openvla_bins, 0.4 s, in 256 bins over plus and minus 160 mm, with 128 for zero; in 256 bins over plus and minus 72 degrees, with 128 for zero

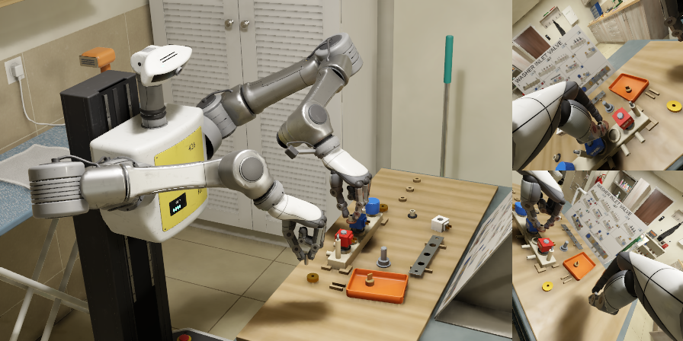R 103 169 1562, 9 90 42, 100 -7 -7, 0, tips 17 39 134, 18 58 135, 7 48 68, -11 46 60. L 217 98 1761, 10 92 39, -80 -16 58, 1, tips 16 -37 135, 17 -62 135, 7 -48 71, -11 -45 63. Base. Camera 954, -6 -91 -42

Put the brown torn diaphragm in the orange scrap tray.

128 128 128 128 128 128 0 128 128 128 128 128 128 128 128 128 128 128 128 144 141 90 129 139 133 0 128 128 128 128 128 128 128 128 128 128 128 128 128 128 128
